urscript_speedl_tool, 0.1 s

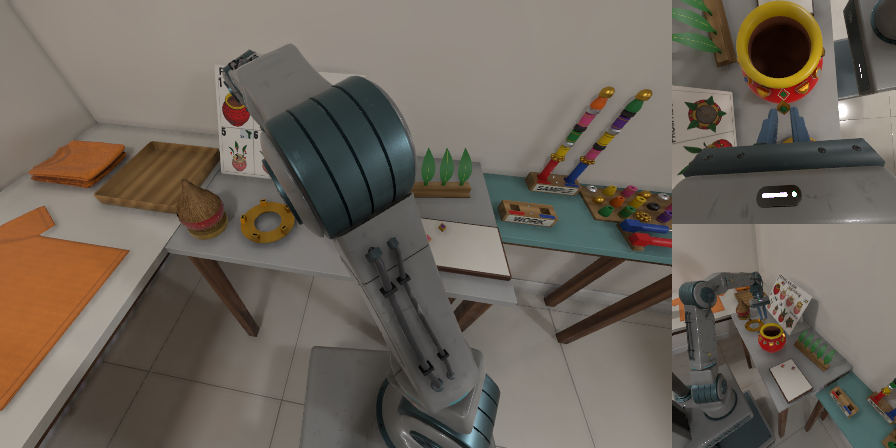R -47 396 467, 45 89 -8, -17 0 -98, 18. Base. Camera 557, 0 77 64, 100 0 0

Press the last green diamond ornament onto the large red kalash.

speedl(in_tool([-0.007, 0.003, 0.099, 0.00, 0.00, 0.00]), a=5)
rq_move(216)
set_base([0.000, 0.000, 0.00])
